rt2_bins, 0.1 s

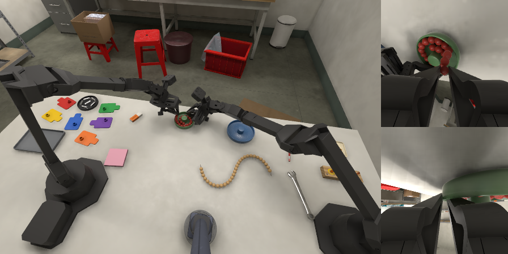R 475 134 19, 23 81 -54, -96 26 -2, 5. L 432 178 56, 23 -45 -86, 34 87 -36, 12. Camera -87 14 660, 59 11 -80, 19 -98 0

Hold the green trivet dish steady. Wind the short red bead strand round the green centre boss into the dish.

0 128 128 128 128 128 128 255 130 128 125 135 123 118 247
